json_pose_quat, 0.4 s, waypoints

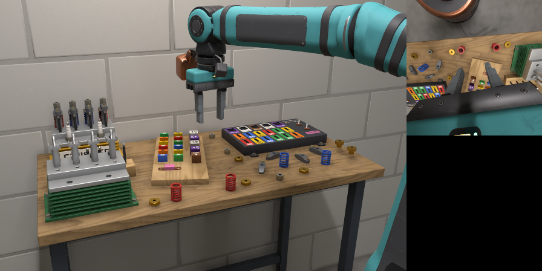R 513 115 215, -1 0 -100, 0 100 0, 48. Base. Camera -335 613 531, 82 -46 -35, -49 -87 0
{"arm": {"position": [0.513, 0.115, 0.215], "rotation": [0.003, 0.000, -1.000, -0.001], "gripper": 0.048}, "base": [0.000, 0.000, 0.000]}

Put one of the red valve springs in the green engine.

{"arm": {"position": [0.496, 0.058, 0.071], "rotation": [0.001, 0.000, -1.000, 0.001]}}
